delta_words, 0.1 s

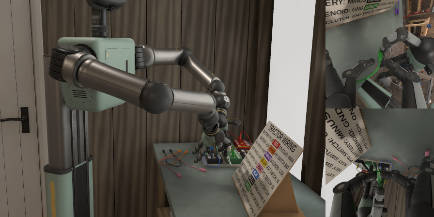R 230 458 1436, 25 77 59, -96 27 5, 6, tips 0 -15 129, 23 94 137, 0 9 132, -23 92 138. L 230 434 1468, -20 64 -74, -31 -76 -57, 21, tips 0 20 145, 23 -103 129, 0 -19 147, -23 -101 130. Base. Camera 606, 0 19 98, 100 -1 0

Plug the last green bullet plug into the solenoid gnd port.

R right 0 close 4t500501499i500504497m500498499r500505496 L down 9 near 11 tipnear 1 cw 2 tipright 3 close 1t500501500i500499499m500500500r500498499 B500500500
